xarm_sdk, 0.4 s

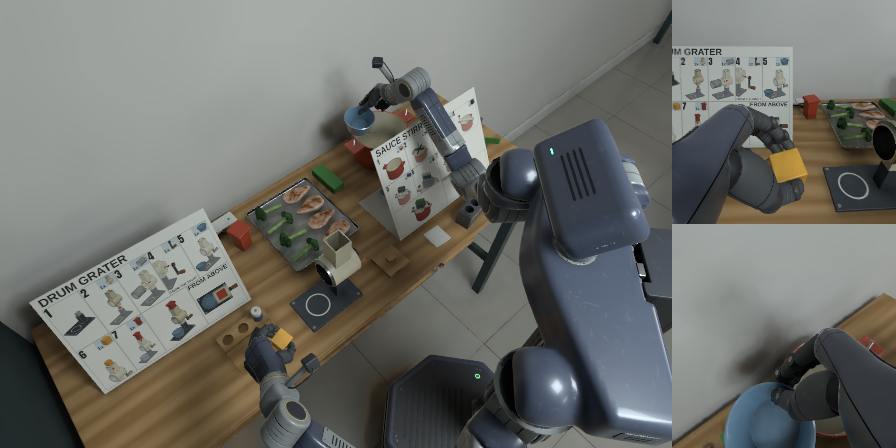R 449 -642 230, 64 14 -75, -5 -97 -22, 0, tips 15 40 124, 23 51 126, 6 53 125, -10 43 56, -22 42 51. L 534 96 205, -13 -66 -74, -87 43 -23, 31, tips 16 -22 124, 24 -69 126, 6 -69 125, -10 -43 55, -22 -42 51. Base. Camera 341 464 1173, 10 -58 -81, -99 -16 -1
right.set_servo_cartesian([449.3, -642.4, 229.8, -163.6, -38.4, -13.0])
right.set_gripper_position(0)
right.move_thumb(14.6, 40.1, 124.1)
right.move_index(23.3, 51.1, 125.7)
right.move_middle(5.9, 53.0, 124.8)
right.move_ring(-10.3, 43.0, 55.9)
right.move_little(-22.0, 41.9, 50.8)
left.set_servo_cartesian([533.6, 96.0, 204.5, -162.6, -38.9, -127.5])
left.set_gripper_position(278)
left.move_thumb(15.8, -22.4, 124.4)
left.move_index(23.6, -68.6, 125.5)
left.move_middle(6.4, -68.9, 124.8)
left.move_ring(-9.8, -43.3, 55.4)
left.move_little(-22.1, -41.7, 50.7)
base.move(0.0, 0.0, 0.0)

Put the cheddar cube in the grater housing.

right.set_servo_cartesian([447.1, -644.4, 229.8, -163.3, -38.5, -13.2])
right.move_thumb(18.4, 67.1, 111.1)
right.move_index(19.6, 36.3, 119.1)
right.move_middle(5.2, 42.2, 119.4)
right.move_ring(-10.7, 42.5, 55.6)
right.move_little(-21.6, 41.9, 50.7)
left.set_servo_cartesian([531.6, 94.2, 205.7, -162.6, -38.7, -127.4])
left.set_gripper_position(146)
left.move_thumb(16.6, -32.0, 122.5)
left.move_index(23.5, -62.9, 124.4)
left.move_middle(6.2, -65.9, 123.8)
left.move_ring(-10.0, -42.7, 55.5)
left.move_little(-21.6, -41.2, 51.6)
base.move(8.5, 7.0, 0.0)
